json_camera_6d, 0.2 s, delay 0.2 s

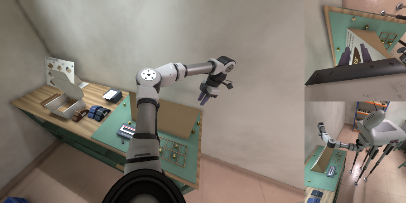R 295 -3 618, -14 73 67, 0 67 -74, 32. Base. Head -10 43. Camera 1479, 0 -73 -68
{"arm": {"position": [0.295, -0.003, 0.618], "rotation": [0.990, 0.107, 0.094, -0.003, 0.674, -0.739], "gripper": 0.032}, "base": [0.000, 0.000, 0.000], "head": [-0.175, 0.751]}

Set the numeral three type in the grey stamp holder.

{"arm": {"position": [0.334, 0.083, 0.687], "rotation": [0.980, 0.143, 0.139, 0.005, 0.679, -0.734], "gripper": 0.032}, "base": [0.000, 0.000, 0.000], "head": [-0.175, 0.751]}
